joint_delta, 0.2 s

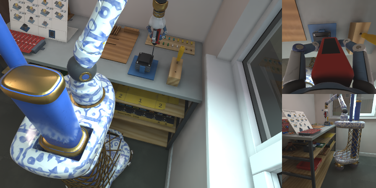R joints 52 25 29 96 -13 56 104, 489 -233 1067, 10 -2 -99, -54 -84 -4, 36, tips 0 -27 145, 27 17 145, -15 12 142. Torso joints 583. Base. Camera -388 -290 1628, 63 6 -78, 22 -97 10

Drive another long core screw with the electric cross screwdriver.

R498507497503497496502485t500525488i467480482m520486487
